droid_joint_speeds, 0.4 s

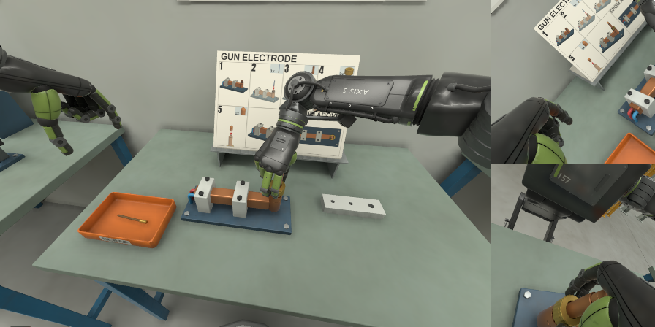R joints 113 13 -113 75 -27 88 76, 414 -17 969, 0 0 -100, -90 43 0, 35, tips 17 21 124, 24 71 125, 6 71 125, -10 43 56, -22 42 51. L joints 118 82 -70 117 103 -95 22, 354 341 1122, 0 0 -100, -95 30 0, 54, tips 15 1 124, 15 -94 126, 6 -43 74, -10 -41 66, -22 -39 59. Torso joints 332. Base. Head 9 41. Camera 105 14 1309, 74 11 -66, 15 -99 0

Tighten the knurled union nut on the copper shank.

[-0.12, -0.43, 0.16, -0.36, -0.44, 0.85, -1.19, 0.50, -0.003, -0.019, 0.001, 0.001, 0.014, 0.000, 0.000, 0.014, 0.000, 0.001, -0.007, 0.016, -0.002, -0.001, 0.010, 0.00, -0.01, 0.00, 0.00, 0.00, 0.00, 0.01, 0.44, 0.000, 0.000, 0.000, 0.000, 0.000, 0.000, 0.000, 0.000, 0.000, 0.000, 0.000, 0.000, 0.000, 0.000, 0.000, 0.000, 0.000, 0.000, 0.000, 0.00, 0.00]
